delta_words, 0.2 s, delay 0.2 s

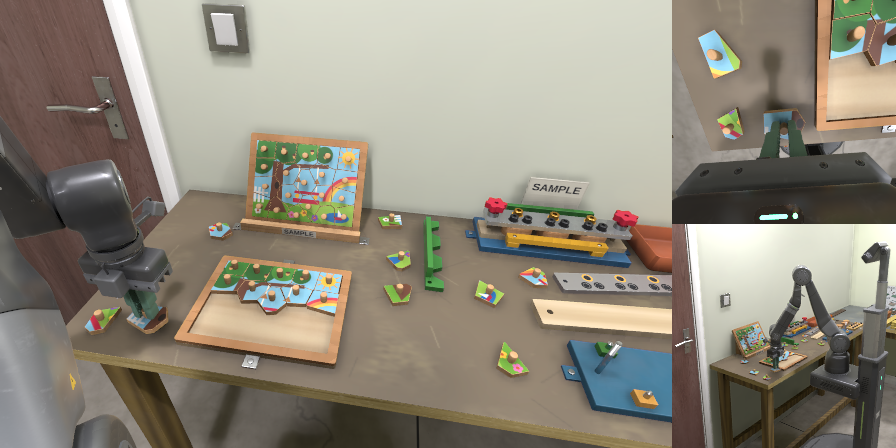R -302 484 406, 0 100 0, 99 0 -16, 11. Base. Camera 1331, 1 60 80, 100 -2 0

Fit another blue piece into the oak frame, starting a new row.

R right 49 up 22 away 21 ccw 3 close 10 B500500500
